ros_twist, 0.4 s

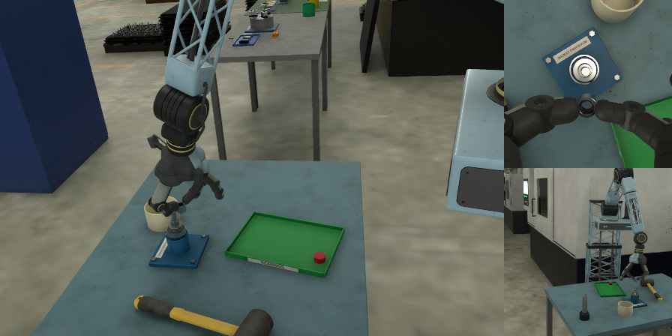R 744 35 1008, 27 -13 -95, -34 -94 4, 14, tips 0 -21 158, 30 95 176, 0 17 160, -30 97 176. Camera 170 774 1591, 40 -78 -48, -91 -41 -9

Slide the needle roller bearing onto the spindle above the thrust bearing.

twist: {linear: {x: 0.004, y: 0.003, z: -0.001}, angular: {x: -0.01, y: 0.01, z: 0.00}}
gripper: {position: 0.000}
thumb: {thumb_x: 0.000, thumb_y: 0.000, thumb_z: 0.000}
index: {index_x: 0.000, index_y: 0.000, index_z: 0.000}
middle: {middle_x: 0.000, middle_y: 0.000, middle_z: 0.000}
ring: {ring_x: 0.000, ring_y: 0.000, ring_z: 0.000}
